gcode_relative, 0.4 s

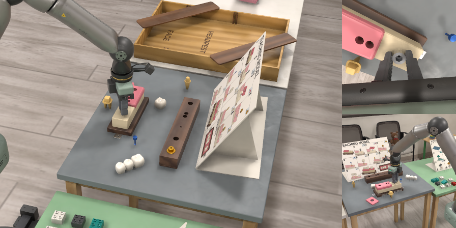R 303 -421 852, 0 0 -100, -85 -52 0, 22. Base. Camera -1073 -918 1979, 76 19 -62, 26 -97 3

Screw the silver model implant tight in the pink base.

G91 G1 X-0.1 Y-0.2 Z-0.3 A0.0 B0.0 C-0.3 S36.8
